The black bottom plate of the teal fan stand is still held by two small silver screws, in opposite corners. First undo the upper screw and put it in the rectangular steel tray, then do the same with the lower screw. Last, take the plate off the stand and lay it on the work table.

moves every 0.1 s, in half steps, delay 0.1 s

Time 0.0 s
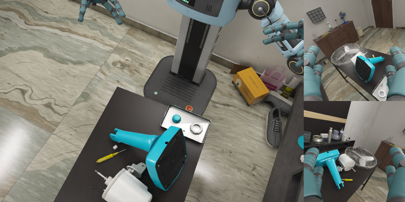C562 R469677424524507403409468475112t519434631i519566631m481566631r481434631e454727531 L602657382412517455462534586112t519566631i519434631m481434631r481566631e661722419

R501500502 L501498502
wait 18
R501502504 L501504504
R501510504e500512500 L501512504e500512500
R501522502e500524500 L501524502e500524500
R501536502e497538499 L501536502e500538500
R501550502e500550500 L501550502e498550501
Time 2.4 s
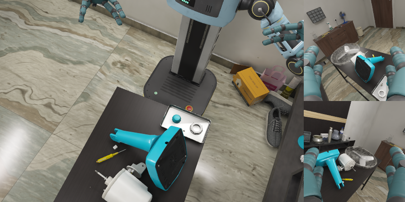C562 R469679424524507403409468475112t519434631i519566631m481566631r481434631e454729532 L602659382412517455462534586112t519566631i519434631m481434631r481566631e661724420

R501562502e505562502 L501562502e494564502
R501566502e507564502 L501566502e494566502
R501562502e505562502 L501562502e496564501
R501554502e500556500 L499556504e500556500
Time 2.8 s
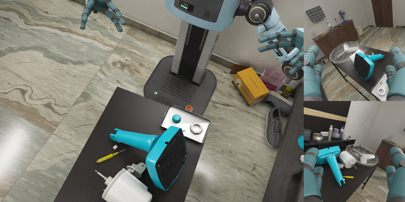C562 R469688424524507403409468475112t519434631i519566631m481566631r481434631e455737532 L602668382412517455462534586112t519566631i519434631m481434631r481566631e660733420

R501552504e498554501 L499554504e502554499
R501554504e498556501 L501554504e502554499
R499558503e500558500 L501556502e500556500
R501556502e500556500 L501554502e502556499
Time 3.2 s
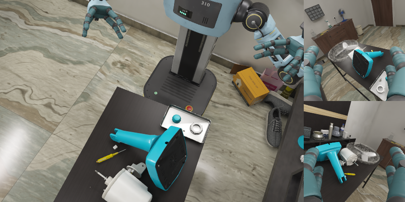C562 R469697424524507403409468475112t519434631i519566631m481566631r481434631e455746532 L602677382412517455462534586112t519566631i519434631m481434631r481566631e660742420

R501556502e500556500 L501556502e500556500
R501556502e500556500 L501556502e500556500
R501556502e500556500 L501556502e500558500
R501554502e500556500 L501556502e500556500
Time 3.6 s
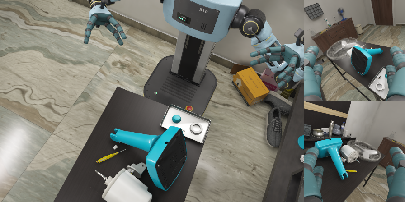C562 R469707424524507403409468475112t519434631i519566631m481566631r481434631e455758532 L602687382412517455462534586112t519566631i519434631m481434631r481566631e660753420

R501554502e500554500 L501554502e500554500
R501550502e498552501 L501550502e502552499
R501552502e500554500 L501552502e500554500
R501552502e500554500 L501552502e500554500
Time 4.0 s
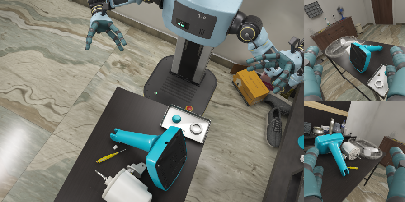C562 R469715424524507403409468475112t519434631i519566631m481566631r481434631e455764532 L602695382412517455462534586112t519566631i519434631m481434631r481566631e660760420

R499552503e500552500 L501552502e500552500
R501546502e496548499 L501546502e504548499
R501538502e490542497 L501536504e508538497
R501524502e492528496 L501524504e508526497
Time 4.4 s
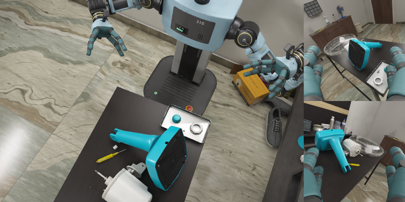C562 R469723424524507403409468475112t519434631i519566631m481566631r481434631e455773532 L602703382412517455462534586112t519566631i519434631m481434631r481566631e660768420

hold
hold
hold
hold
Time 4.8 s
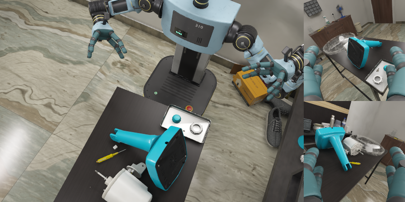C562 R469726424524507403409468475112t519434631i519566631m481566631r481434631e454776531 L602706382412517455462534586112t519566631i519434631m481434631r481566631e661771419

R512504485504500505500t500506500i500494500m500494500r500506500
R526506465510498509500t500512500i500488500m500488500r500512500
R542510440516498514500t500511500
R549514425521498518500t500510500i500489500m500489500r500511500e449410448
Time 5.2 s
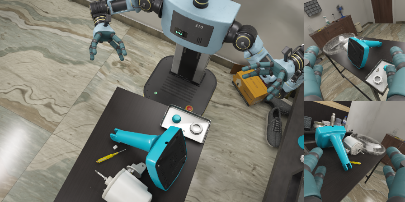C562 R471726421524511404410466474099t519443631i519558632m481558632r481442632e452773531 L602706382412517455462534586112t519566631i519434631m481434631r481566631e661771420

R555520412525498521500t500508501i500487502m500487502r500513502e461432404
R559520404526498525500t500503500i500497500m500497500r500503500e478464363
R567520397527498527500t500510500i500485500m500485500r500515500
R573520395527498528500t500524498i500465495m500465495r500535495
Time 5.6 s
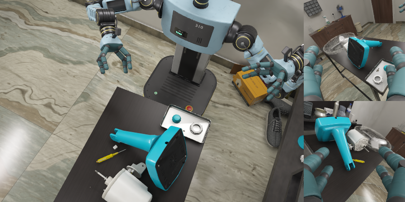C562 R479730407523526406414460468081t519451632i519548632m481548632r481452632e445762518 L602706382413517455462534586112t519566631i519434631m481434631r481566631e661771420

R577518394530498530500t500504500i500494500m500494500r500506500
R577518394530498530500t500490499i500513499m500513499r500487499
R577518394530498530500
R577518394527498528500 L499500503
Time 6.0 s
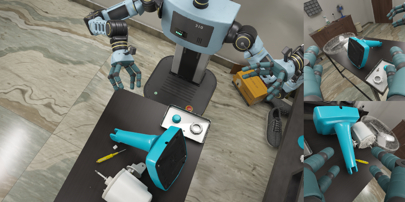C562 R490733390519543412421454460068t519456631i519540632m481540632r481460632e448758492 L602706382413517455462534586112t519566631i519434631m481434631r481566631e661771419

R573518397527498528500t500497500
R571518402525498527500
R562516414523498523500
R553514428518498519500i500501500m500501500r500499500
